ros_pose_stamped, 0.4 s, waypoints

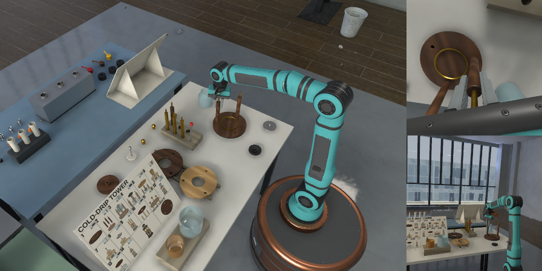R 679 -45 147, 0 0 -100, 89 45 0, 21. Base. Camera 39 1044 1340, 37 -55 -75, -82 -58 2
pose: {position: {x: 0.6795, y: -0.0450, z: 0.1475}, orientation: {x: 0.526, y: 0.851, z: 0.000, w: 0.001}}
gripper: {position: 0.0209}
base: {forward: 0.0000, left: 0.0000, turn_left: 0.000}

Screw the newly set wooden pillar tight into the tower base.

pose: {position: {x: 0.6795, y: -0.0460, z: 0.1472}, orientation: {x: 0.866, y: 0.500, z: 0.000, w: 0.001}}
gripper: {position: 0.0099}
base: {forward: 0.0000, left: -0.0001, turn_left: 0.000}
